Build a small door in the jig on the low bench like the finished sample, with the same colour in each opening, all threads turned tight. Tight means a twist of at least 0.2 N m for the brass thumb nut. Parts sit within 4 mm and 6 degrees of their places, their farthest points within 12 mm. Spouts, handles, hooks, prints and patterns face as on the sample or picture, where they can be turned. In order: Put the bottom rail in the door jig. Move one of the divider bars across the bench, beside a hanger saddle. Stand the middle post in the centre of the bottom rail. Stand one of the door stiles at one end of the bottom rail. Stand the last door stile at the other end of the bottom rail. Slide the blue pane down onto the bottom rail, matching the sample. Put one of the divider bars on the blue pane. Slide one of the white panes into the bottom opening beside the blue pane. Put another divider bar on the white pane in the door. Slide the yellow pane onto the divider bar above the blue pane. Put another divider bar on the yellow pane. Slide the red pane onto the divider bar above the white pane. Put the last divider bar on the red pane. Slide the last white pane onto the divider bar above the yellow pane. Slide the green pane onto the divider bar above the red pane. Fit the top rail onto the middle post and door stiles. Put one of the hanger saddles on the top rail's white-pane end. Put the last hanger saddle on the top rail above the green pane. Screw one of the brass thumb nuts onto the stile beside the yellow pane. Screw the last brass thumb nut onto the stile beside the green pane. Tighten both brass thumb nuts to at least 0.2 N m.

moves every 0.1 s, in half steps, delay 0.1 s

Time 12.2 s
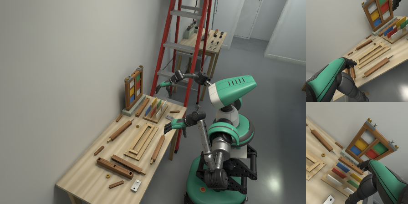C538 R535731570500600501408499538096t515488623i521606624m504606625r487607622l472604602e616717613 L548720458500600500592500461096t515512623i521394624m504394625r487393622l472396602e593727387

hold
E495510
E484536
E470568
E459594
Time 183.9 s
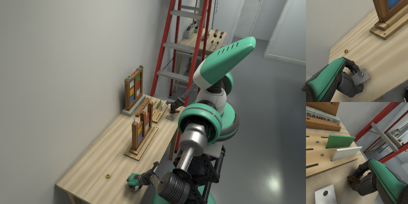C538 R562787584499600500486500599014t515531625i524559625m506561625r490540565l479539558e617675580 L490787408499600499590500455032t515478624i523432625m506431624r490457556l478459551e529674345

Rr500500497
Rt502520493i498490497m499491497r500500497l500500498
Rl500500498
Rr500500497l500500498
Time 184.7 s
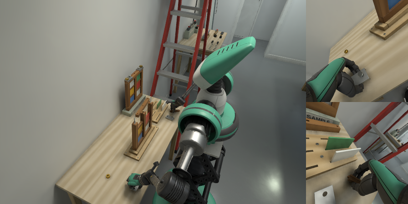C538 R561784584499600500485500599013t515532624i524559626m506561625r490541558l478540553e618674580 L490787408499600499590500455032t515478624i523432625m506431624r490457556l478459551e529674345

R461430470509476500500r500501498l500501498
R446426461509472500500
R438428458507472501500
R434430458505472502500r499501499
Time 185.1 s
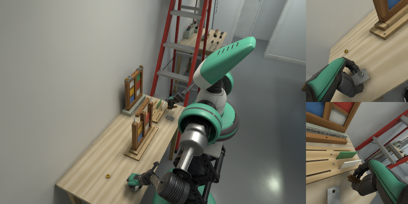C538 R552769577498600506469494595013t515532624i524559626m506561625r490542556l478542551e622671580 L490787408499600499590500455032t515478624i523432625m506431624r490457556l478459551e529674345

R432432459504474500500e474490506
R431434457503476501500
R428434456503476501500
R430434456503476501500
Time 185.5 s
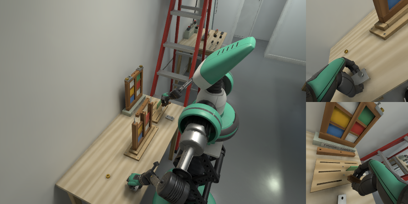C538 R538754569496600508451491587013t515532624i524559626m506561625r490542556l478542551e617669581 L490787408499600499590500455032t515478624i523432625m506431624r490457556l478459551e529674345

R430436456501476502500
R430436456501476502500
R429436454501476502500
R430436451500476500500e445482500
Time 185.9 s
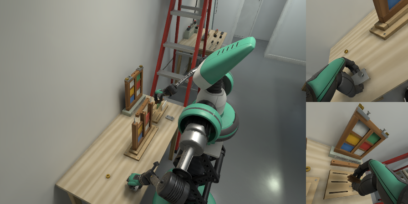C538 R522740559494599509436489576013t515532624i524559626m506561625r490542556l478542551e609668582 L490787408499600499590500455032t515478624i523432625m506431624r490457556l478459551e529674345

R430438451500476500500e444480498
R432438450500478500500e442480494
R435438447500480500500e441480492
R436440444498486501500e431482484
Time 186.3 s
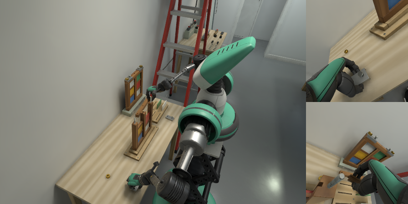C538 R507726548493599508424489564013t515532624i524559626m506561625r490542556l478542551e596664581 L490787408499600499590500455032t515478624i523432625m506431624r490457556l478459551e529674345

R439440441498490501500e425482478
R443440436497494499500e426480475
R447442430496494497500e426478471
R461448421496492497500t501519494r500501500e427480464
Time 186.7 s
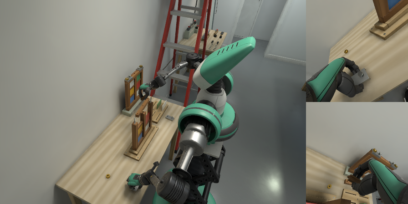C538 R494713535493600506420491559013t515532624i524559626m506561625r490542556l478542551e581659577 L490787408499600499590500455032t515478624i523432625m506431624r490457556l478459551e529674345

R479456415496492495500e436484464
R510474413495488494500e456492472
R539496419495486494500e478498486
R555512434493488494500e494504496
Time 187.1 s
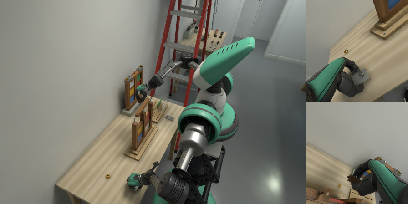C538 R494706514497600502414496552013t514532624i524559625m506561625r490543556l478542551e567656570 L490787408499600499590500455032t515478624i523432625m506431624r490457556l478459551e529674345

R554526455495490494500e501510502
R529532477496494497500
R504532494
R496518502
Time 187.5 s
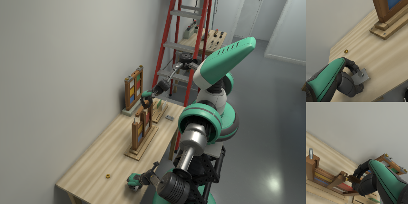C538 R501711508499600499412499548013t514532624i524559625m506561625r490543556l478542551e567658570 L490787408499600499590500455032t515478624i523432625m506431624r490457556l478459551e529674345

R498506501
R500500500
hold
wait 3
R497500504499500498500
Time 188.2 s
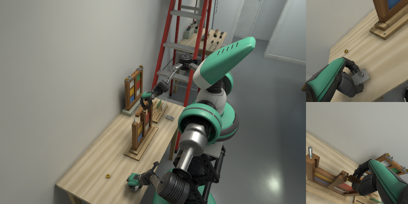C538 R501713508499600499412500548013t514532624i524559625m506561625r490543556l478542551e567659570 L490787408499600499590500455032t515478624i523432625m506431624r490457556l478459551e529674345

R495500504496500497500
R497506504
R500510500
R500514500
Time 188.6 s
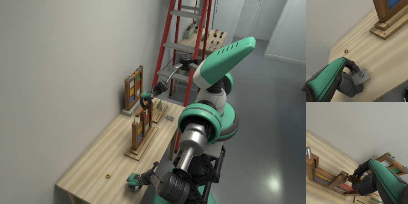C538 R501714509501600498412502548013t514532624i524559625m506561625r490543556l478542551e567660570 L490787408499600499590500455032t515478624i523432625m506431624r490457556l478459551e529674345

R500514500
R500516500
R500516500
R500510500
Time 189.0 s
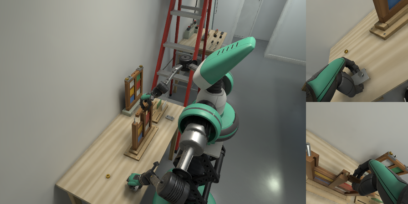C538 R501718509501600498412501548013t514532624i524559625m506561625r490543556l478542551e567662570 L490787408499600499590500455032t515478624i523432625m506431624r490457556l478459551e529674345

R500504500
hold
hold
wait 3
R500508500503496501500
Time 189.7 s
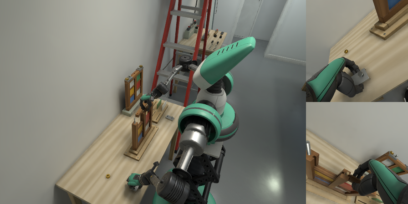C538 R501718509500600498412501548013t514532624i524559625m506561625r490543556l478542551e567662570 L490787408499600499590500455032t515478624i523432625m506431624r490457556l478459551e529674345

R500520500504490500500
R499538498504490500500
R500554500503492501500e498516496
R500556500
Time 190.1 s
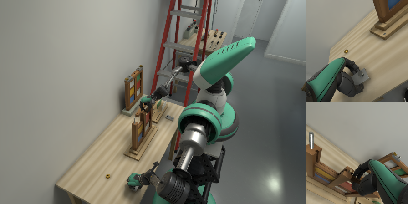C538 R501725509500600501410500543013t515532624i524559625m506560625r490543556l478542551e567664570 L490787408499600499590500455032t515478624i523432625m506431624r490457556l478459551e529674345

R500548500
R500536500
R498524501t500515495i499492497m500494497
R500512500t500505499i500497499m500498499
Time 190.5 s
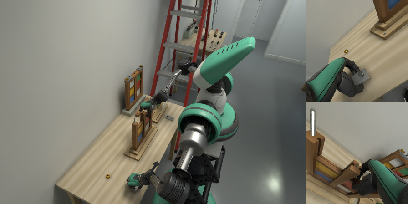C538 R501734509500600501409500542013t515532624i524559625m506560625r490543556l478542551e567668569 L490787408499600499590500455032t515478624i523432625m506431624r490457556l478459551e529674345

R500504500t500499500i500501500m500501500
Rt500499500i500502500m500501500
Rt500499500i500502500m500502500
Rt500498500i500502500m500503500
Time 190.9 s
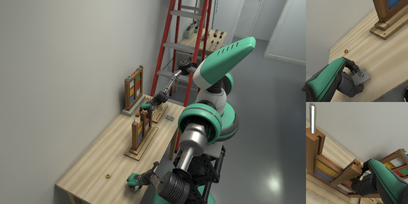C538 R501735509500600501409500542017t515529625i524561626m506561625r490543556l478542551e567669569 L490787408499600499590500455032t515478624i523432625m506431624r490457556l478459551e529674345

Rt500495500i500506500m500506500r500499501l500499501
Rt500494500i500508500m500507500r500500503l500500503
Rt500496500r500499505l500499503
Rr500497505l501498506
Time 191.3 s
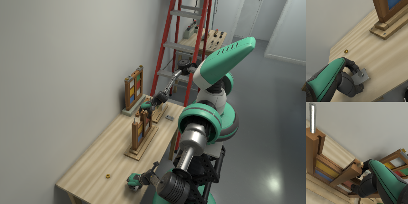C538 R501735509500600501409500541028t515525625i524567626m506568625r490543558l478541553e567669569 L490787408499600499590500455032t515478624i523432625m506431624r490457556l478459551e529674345

Rr500498505
Rr500500503l500500503
Rr500501503l500500502
Rr500500502
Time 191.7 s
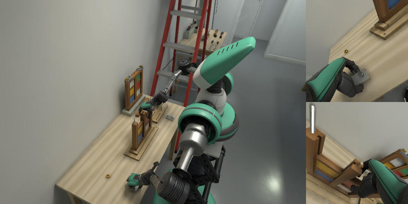C538 R501735509500600501409500541031t515524625i524570626m506569625r490541563l478540558e567669569 L490787408499600499590500455032t515478624i523432625m506431624r490457556l478459551e529674345

hold
Rr500499501l501500501
hold
R500496500r500500501
R499474498
R499448498
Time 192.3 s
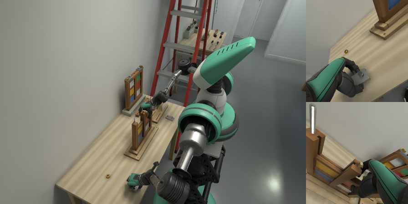C538 R501734509500600501409500541031t515524625i524570626m506569625r490540566l479539559e567669569 L490787408499600499590500455032t515478624i523432625m506431624r490457556l478459551e529674345

R500422500e503460505
R496412506500498500500t500505500i500496500m500498501e505450506
R480432538t500507500i500494500m500496501e523464516
R466464574500496500500m500495500
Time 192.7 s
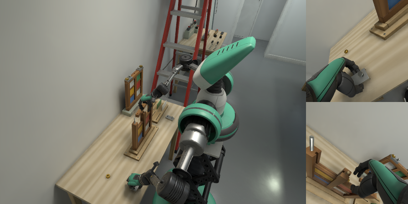C538 R500718510499600501409499541027t515526625i524568626m506569626r490540566l479539560e568661571 L490787408499600499590500455032t515478624i523432625m506431624r490457556l478459551e529674345

R467490598499496503500t500503499i499498499m500498499
R481510604500496504500t501509498i499495499m500495498r500500499l500500499
R506528601t500501500i500499500m500498500r500499500l500499500
R527538595499498503500r500499500e584506527
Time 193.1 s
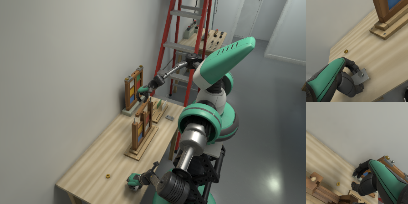C538 R494717531498600501408498538014t515534624i523562625m506563624r490540566l479539559e580660577 L490787408499600499590500455032t515478624i523432625m506431624r490457556l478459551e529674345

R543546586499498503500r500500501
R551552580t500498500
R557558575l500501500
R560558571
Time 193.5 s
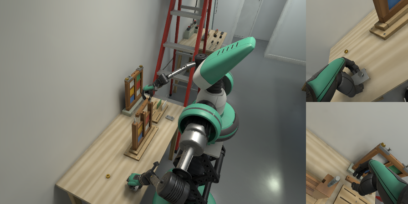C538 R504727549497600500407497537017t515531624i524563625m506563625r490540566l478538560e599662582 L490787408499600499590500455032t515478624i523432625m506431624r490457556l478459551e529674345

R564560565
R565560562
R567560561l501500500
R567560561500502500500
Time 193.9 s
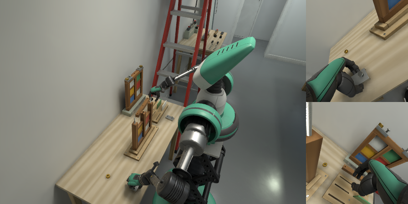C538 R518741563497600500407497537017t515531624i524563625m506563625r490540567l478539560e616665582 L490787408499600499590500455032t515478624i523432625m506431624r490457556l478459551e529674345

R564560560
R562562561501502497500
R559560565501504497500
R550556565501504497500
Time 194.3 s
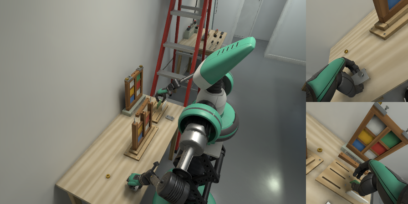C538 R532754577498600500408498539017t515531624i524563625m506563625r490540567l479539560e628664580 L490787408499600499590500455032t515478624i523432625m506431624r490457556l478459551e529674345

R535542556500504496500
R521528543
R507514523500502500500
R502504508500502500500
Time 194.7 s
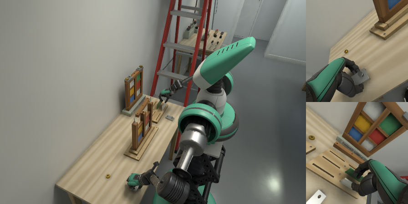C538 R540762588500600500409500541017t515531624i524563625m506563625r490540567l479539560e630665579 L490787408499600499590500455032t515478624i523432625m506431624r490457556l478459551e529674345

hold
hold
hold
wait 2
R498514496499500498500
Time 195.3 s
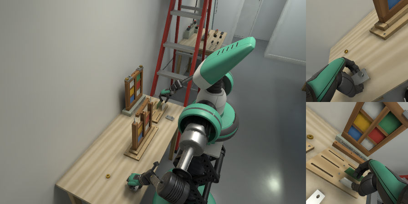C538 R540762588500600500409500541017t515531624i524563625m506563625r490540567l479539560e630665579 L490787408499600499590500455032t515478624i523432625m506431624r490457556l478459551e529674345

R497526495
R498534496501500497500
R500534500
R500534500e476510505
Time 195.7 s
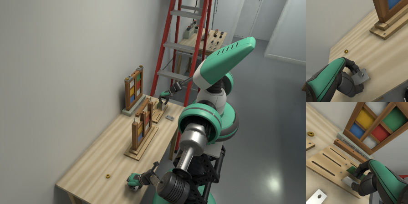C538 R539769588501600500409501541017t515531624i524563625m506563625r490540567l479539560e626667580 L490787408499600499590500455032t515478624i523432625m506431624r490457556l478459551e529674345

R500528500e482504504
R498514501
hold
hold
